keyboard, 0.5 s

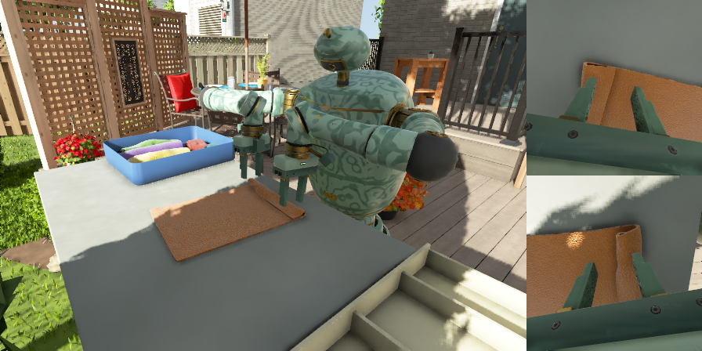R -35 371 891, -2 99 -11, 77 9 64, 46. L 78 371 712, -7 100 -5, -81 -9 -57, 46. Base. Camera 1232, 0 39 92, 100 -1 0

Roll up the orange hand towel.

R> d12 r5 w2 k3 e1 j5 L> d9 r4 w12 k3 j5
